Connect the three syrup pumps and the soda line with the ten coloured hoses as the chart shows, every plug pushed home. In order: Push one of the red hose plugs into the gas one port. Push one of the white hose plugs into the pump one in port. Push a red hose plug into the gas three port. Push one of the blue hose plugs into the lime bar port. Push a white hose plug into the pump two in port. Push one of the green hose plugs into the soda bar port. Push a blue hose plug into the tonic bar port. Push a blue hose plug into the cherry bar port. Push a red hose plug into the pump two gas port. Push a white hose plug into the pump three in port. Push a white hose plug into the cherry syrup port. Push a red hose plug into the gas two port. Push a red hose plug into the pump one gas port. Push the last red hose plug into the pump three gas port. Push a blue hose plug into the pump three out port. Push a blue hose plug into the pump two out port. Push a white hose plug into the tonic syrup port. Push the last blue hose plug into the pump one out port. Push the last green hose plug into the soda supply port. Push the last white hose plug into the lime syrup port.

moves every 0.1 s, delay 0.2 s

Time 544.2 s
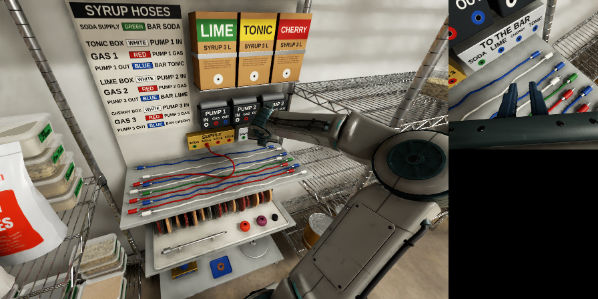C534 R543603417520571568596500471018e571544301 E477534

R546512531501518500500
R537515530500516500500
R527517527500514500500
R515516521500510500500
R509513514501507499500
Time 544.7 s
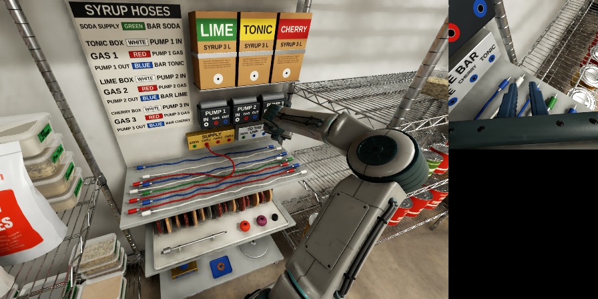C534 R565608430538571560584500446018e572551315 E477534

R503507507
hold
R500500500500500500500
R500500500
hold
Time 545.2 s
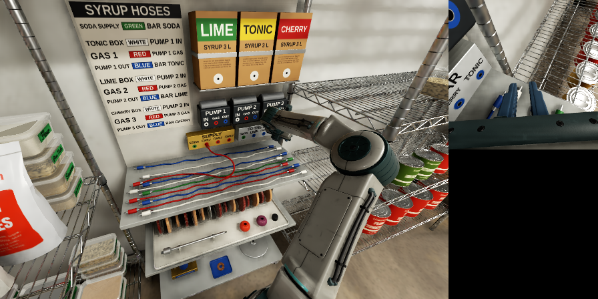C534 R571614438546570554576500436018e571557323 E477534

R497505502500502500509
R492515504500506500500
R489526507500510500500
R488533509500511500500
R492532508500509500500
R498525506
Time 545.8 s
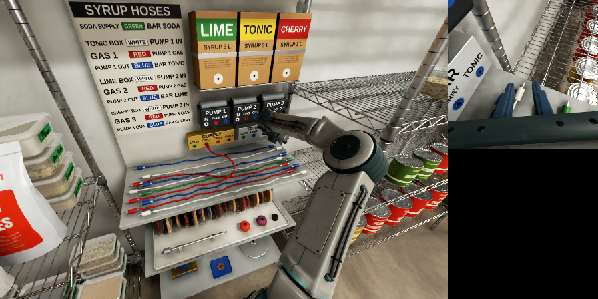C534 R569618439548571552573500432027e568559328 E477534

R502516503
R502510502
R500506501
hold
hold
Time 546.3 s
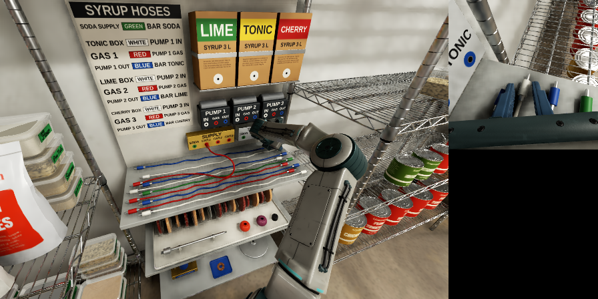C534 R567630442554570547566500425026e566565335 E477534

R500500500500500500473
hold
hold
hold
hold
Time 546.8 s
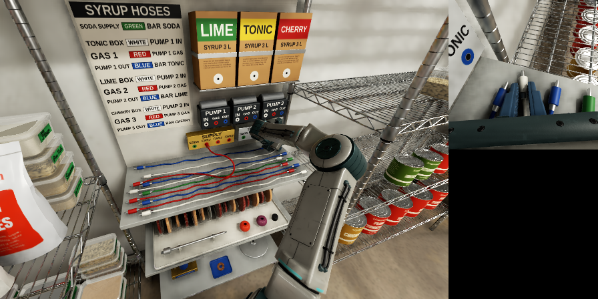C534 R567631442554570547566500425014e566566336 E477534

hold
R502487496
R503473491
R501455487501497499500
R498448486502494498500
R495442488504491496500
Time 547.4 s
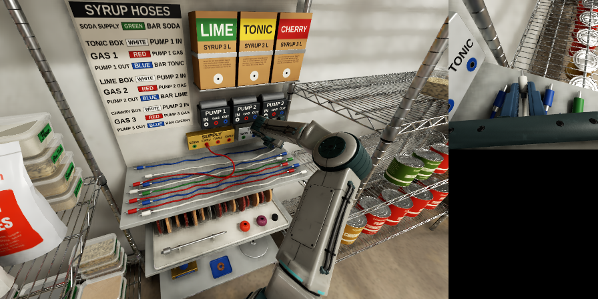C534 R568627440554570547566500425013e567563333 E477534

R492441488505489495500
R488442489505487495500
R484443487505486495500
R475450484505484496500
R465458481504483497500
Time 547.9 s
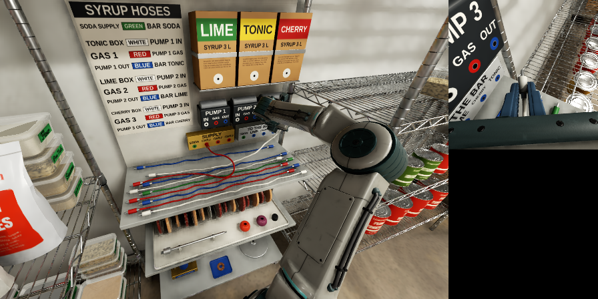C534 R564596434548563561578500438013e566549318 E477534

R455472478503482498500
R448483477502483499500
R444494477501483500500
R443498477500484500500
R443501477499484500500
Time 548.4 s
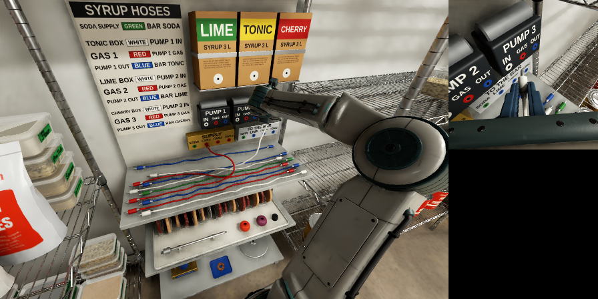C534 R547581425533557575592499460013e562538300 E477534

R442501476499484500500e499496489
R442501476499484501500e502499493
R443501477499483501500e504500496
R444503478498482500500e506503502
R446505479497481500500e508506509
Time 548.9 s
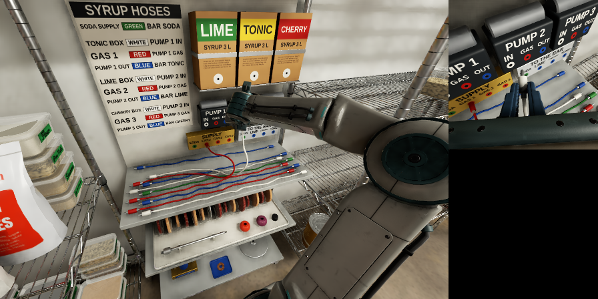C534 R515580412509558581599500490013e560535293 E477534

R453509483494481500500e511511516
R460511487492482499500e512514522
R471512492491484499500e512515524
R480511495492487498500e511514523
R489508497494490498500e508512518
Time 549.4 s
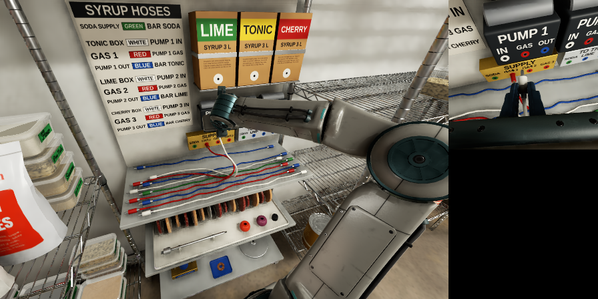C534 R493583404486563576598499518013e564538298 E477534

R493507498495493499500
hold
R499501500
hold
hold
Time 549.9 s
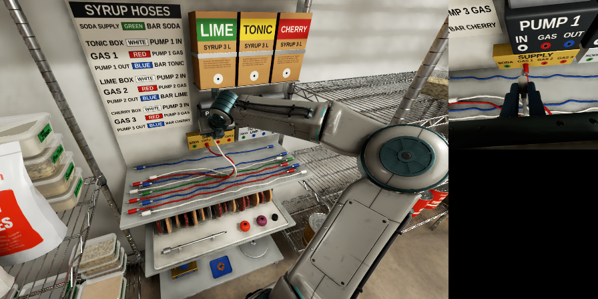C534 R487587402476571566594500534013e568544306 E477534

R498498511
R496497521
R494497524
R495498519
R496499514
R496500512
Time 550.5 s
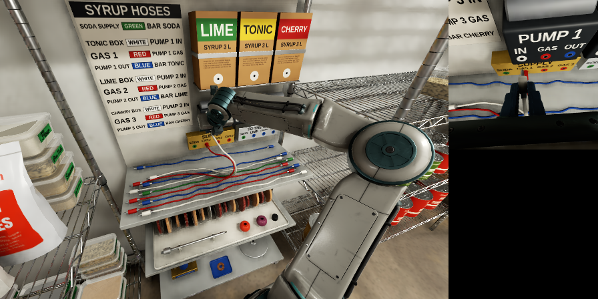C534 R486586408476571566594500534013e565544310 E477534

R497500510
R496500509e497504509
R497500510e497504509
R497500511e496503509
R497500511501500500500e496502508
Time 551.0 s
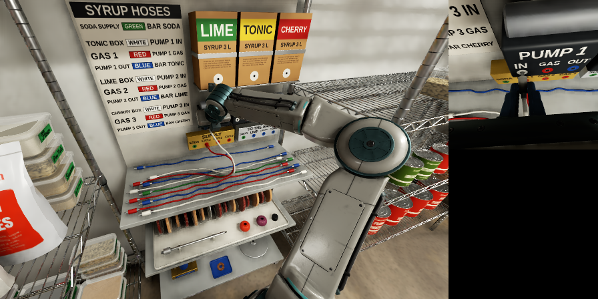C534 R484586414476571566594500534013e562545316 E477534

R496500512e496502507
R497500510e497502505
Re497502504
R497500510
hold
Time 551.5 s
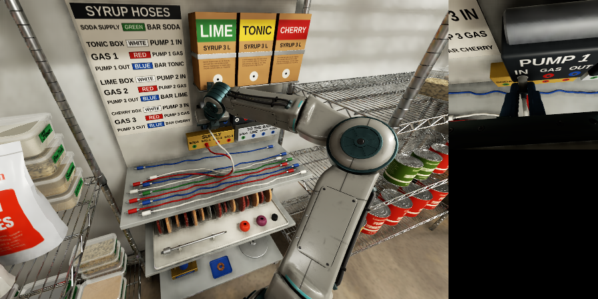C534 R483586417477572565594500534013e561546319 E477534

hold
R500500504
R502500499
R502500498
hold
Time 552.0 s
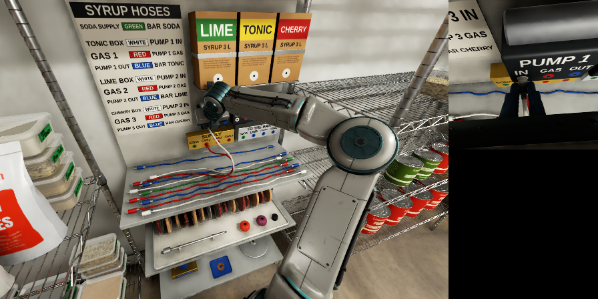C534 R483586416477572565594500534013e561546319 E477534

hold
R500500499500500500515
R501500501500500500511
hold
hold
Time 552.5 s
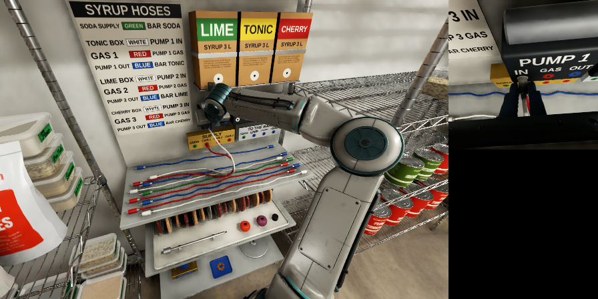C534 R483586416476571567594500534027e562546317 E477534

R499500499
hold
hold
hold
hold
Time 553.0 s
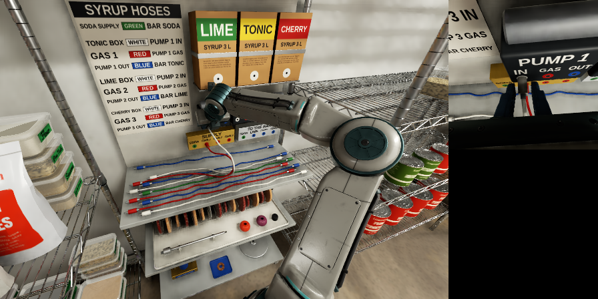C534 R483586416476571567594500534024e562546317 E477534

R503490491
R509481481500501500500
R520478474500507500500e508487470
R531484476500513500494e506485465
R537493483500518500500e501484465
R539500489500520500500
R539505493499520500500
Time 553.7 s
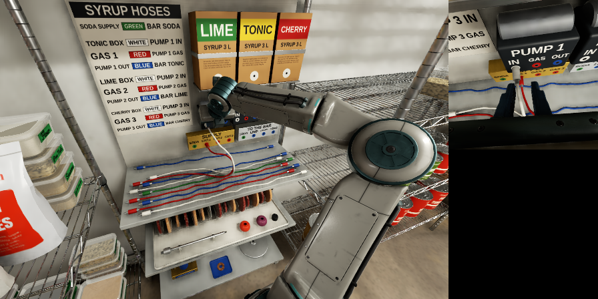C534 R490579408482570569597500525017e564542306 E477534

R539506495499521500500
R540508496500521500500e488489482
R539510498500521499500e487490486
R539513499500521500500e485491491
R537515501500521500500e482491495
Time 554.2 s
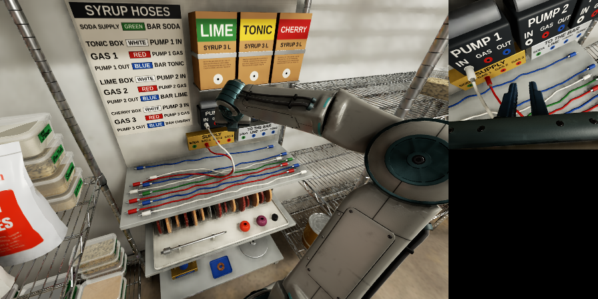C534 R510581404507571571600500490018e560535293 E477534

R537517504500521500500e481493500
R537519505500521500500e482495506
R537520506500521500500e485497511
R536520506500521500500e490501516
R536521507500521500500e496505521
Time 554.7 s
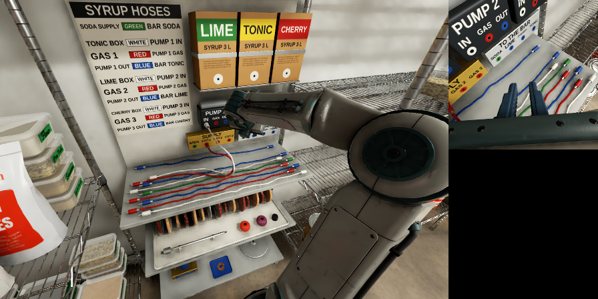C534 R529589405531571563590500456018e553531292 E477534

R536522507500521500500e502508525
R537522506500521500500e506511527
R536522506500521500500
R534523506500521500500
R532524507500520500500
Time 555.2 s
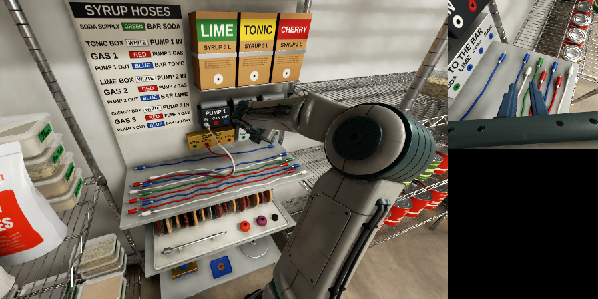C534 R547600408552571548568500427018e551534302 E477534

R527523506500518500500
R522521504500516500500
R514516503500512500500
R509512502500508500500
R505506501
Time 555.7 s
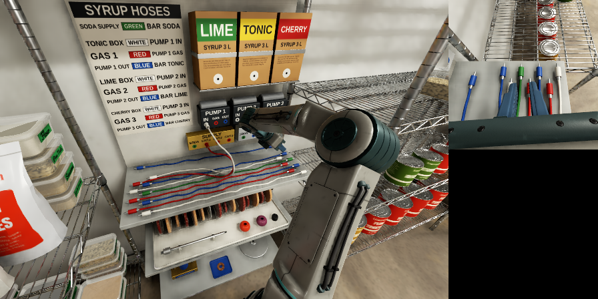C534 R562611410565571528540500409018e556542316 E477534

hold
hold
hold
R503511499
R506523497
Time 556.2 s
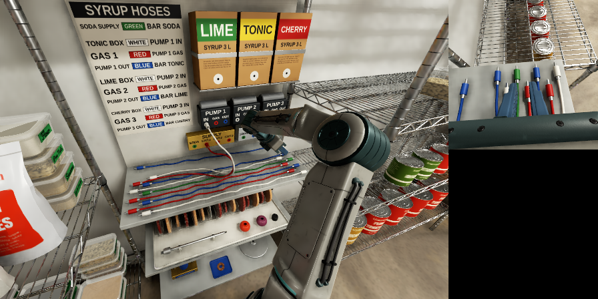C534 R564614411567571524534500406018e556545319 E477534

R508533496500501500500
R506533496
R503528498
R502521499
R500512500
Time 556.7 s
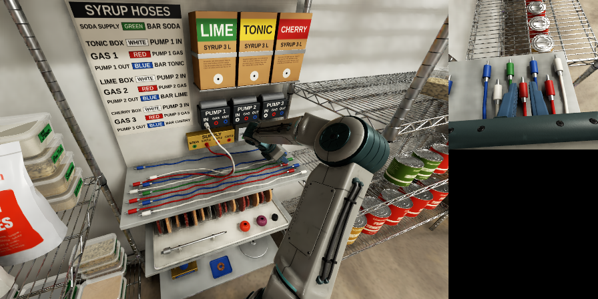C534 R567627409567571523533500406018e559548322 E477534

R500508500
R500506500500500500482
hold
hold
hold
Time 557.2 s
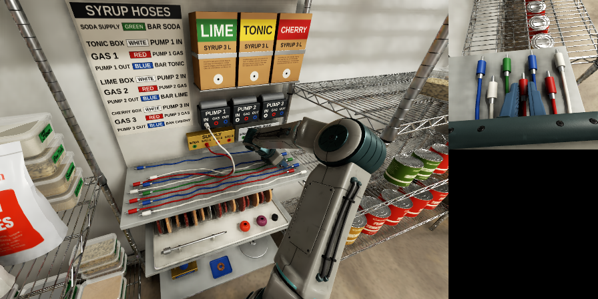C534 R567630409568570523533500406013e560550324 E477534

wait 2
R499492501
R498477502500498501500
R494459508501495499500e490484486
R488450515502490496500e486483487
R480449523503486494500e485485490
R477451526503483493500e487489492
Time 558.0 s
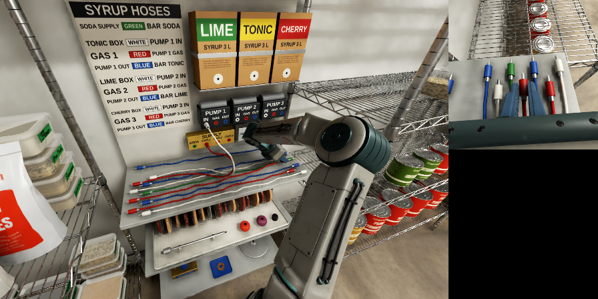C534 R566622410567570526536500407013e559547321 E477534

R476456525504482494500
R475461522504481494500
R475469517504480495500
R474476512503480496500
R474484506502480498500
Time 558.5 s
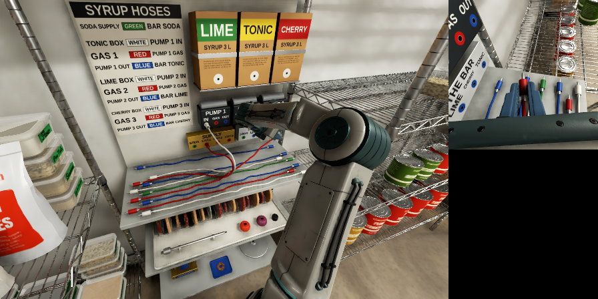C534 R557601421564562545558500418013e553541316 E477534

R473490501501480499500
R473495498501480499500
R473498496500480500500
R473500494500480500500
R473500494500479500500
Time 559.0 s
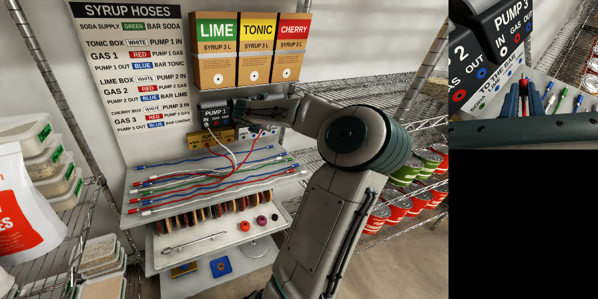C534 R542592425545557569584499445013e552537307 E477534

R473501494500479500500e505496483
R474502495499480500500e508499487
R474506495498480500500
R475510495498480500500
R477517495496480501500
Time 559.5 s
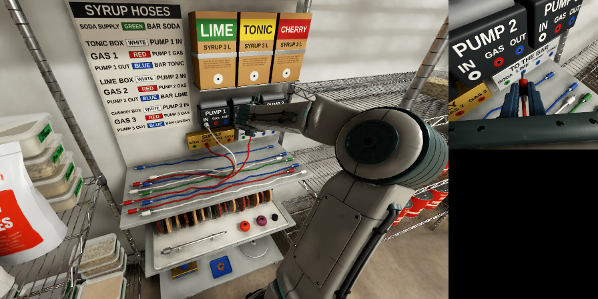C534 R529592422519557580597499478013e555534299 E477534

R478522495495480500500
R480529496494481500500
R481534497493482499500
R485535497493484499500
R488532498493486499500
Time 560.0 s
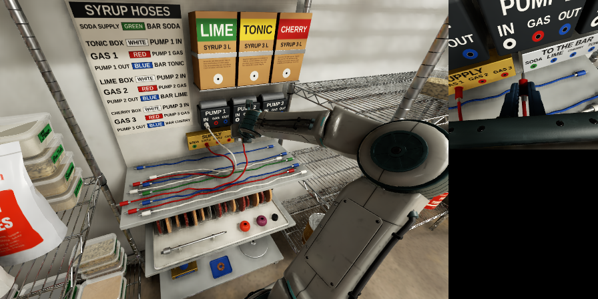C534 R518599420494562578600499509013e566541301 E477534

R491525498495490499500
R494517499496493499500
R497509499
hold
hold
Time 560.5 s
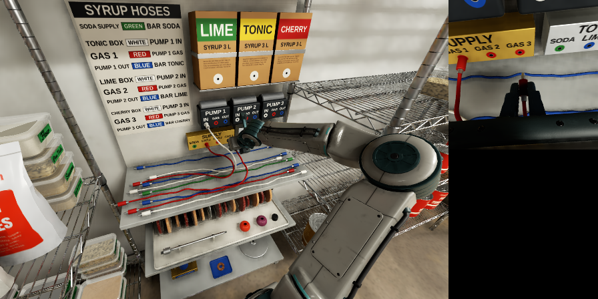C534 R511615419477570567594500533013e576551310 E477534

hold
R500500500
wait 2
R497496510
R494494520
R492495524
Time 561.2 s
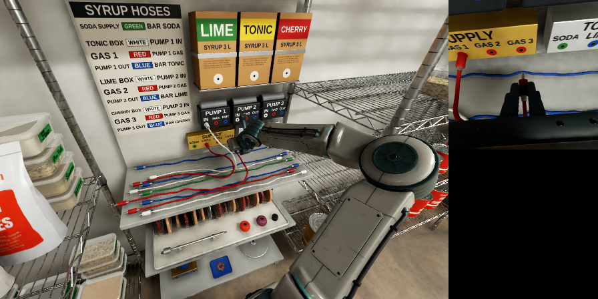C534 R511615419476571567594500534013e576552311 E477534

R494497519
R495498514
R496500511
R496500510
R497499509
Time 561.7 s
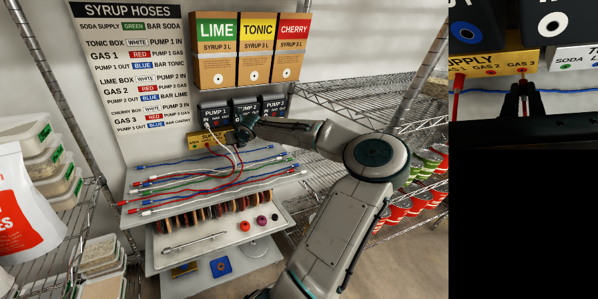C534 R508614428476571567594500534013e573555319 E477534

R497500510
R497500511
R497500510
R497500511
R497500509
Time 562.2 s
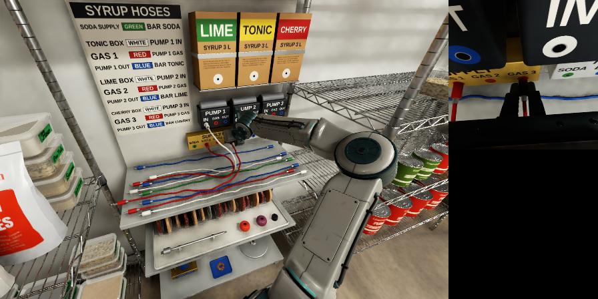C534 R506614432476571566594500534013e572557323 E477534

R497499509
hold
R498499508
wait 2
R500500503
R501500498e504499495
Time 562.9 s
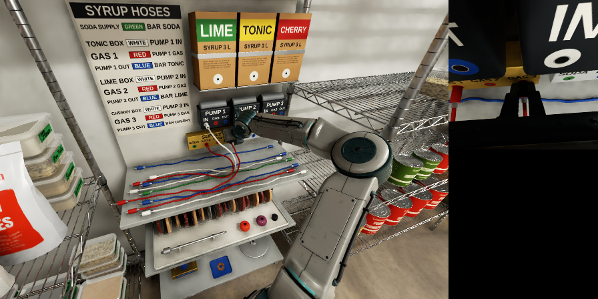C534 R506614434477572565594500534013e571558325 E477534

R502500497
hold
hold
R501500499499500500515
R501500500499500500511
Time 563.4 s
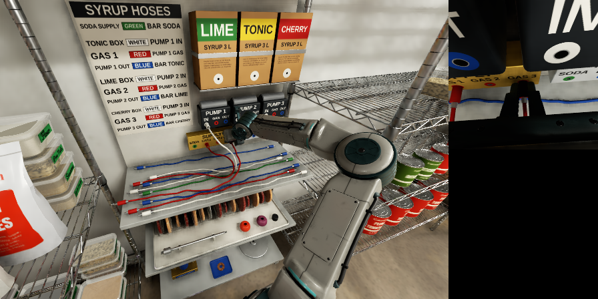C534 R507614433476570567594500534012e572558323 E477534

R500500501
R500500501
hold
R499500500
R499500500
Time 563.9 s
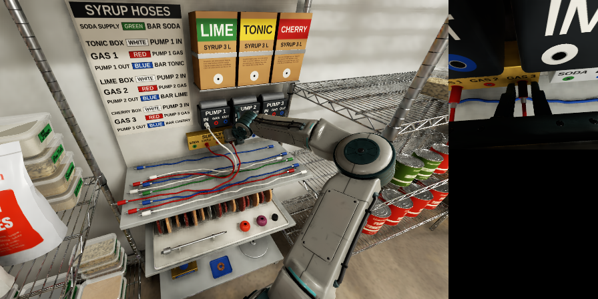C534 R507614433476571566594500534023e572558324 E477534

hold
hold
hold
R503491491
R508482480
R518475470500503500500
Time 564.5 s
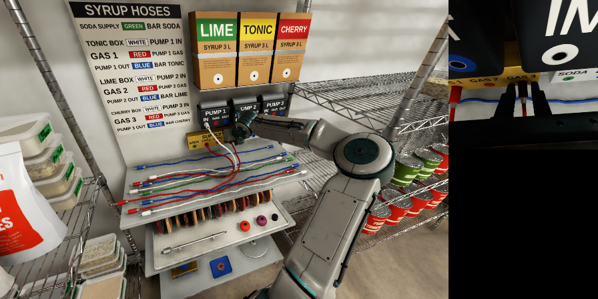C534 R506614433476571566594500534023e572558324 E477534

R527476466500507500494
R538481466500511500500
R545487468500515500500e503478452
R548494477500517500500e499482460
R548497486500519500500
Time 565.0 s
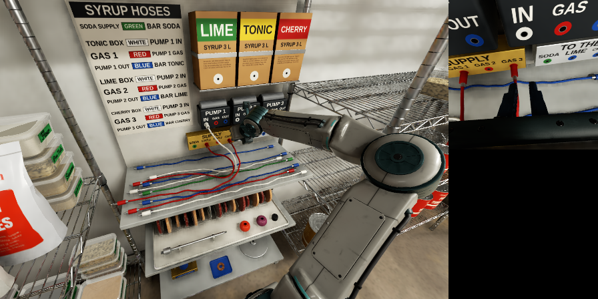C534 R517604420482570569597500526017e575549307 E477534

R545501499500520500500
R542504509499520500500
R537506519500519500500
R536509525500519500500e489501524
R533512532500520500500e493508534
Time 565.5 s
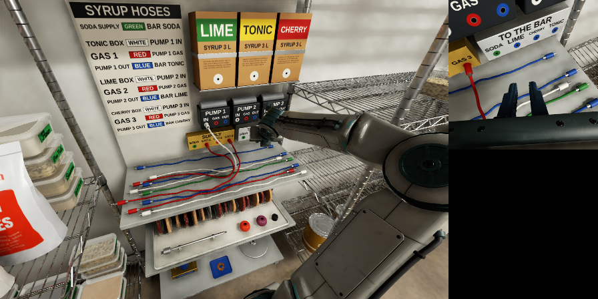C534 R540603415504571571600500494017e571541295 E477534

R531516536500519500500
R523518537500516500500
R515518533500512500500
R508515526501508500500
R504511517501505500500
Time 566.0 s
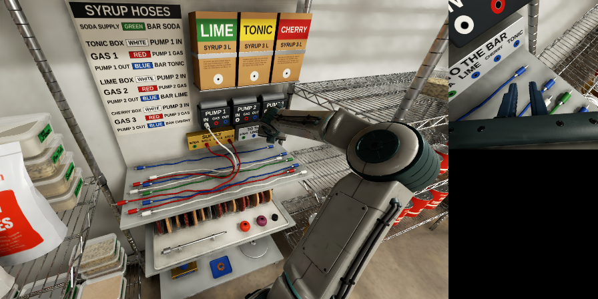C534 R556609430526571565593500463017e567546311 E477534

R501506508
R500503503
R500500501
hold
hold
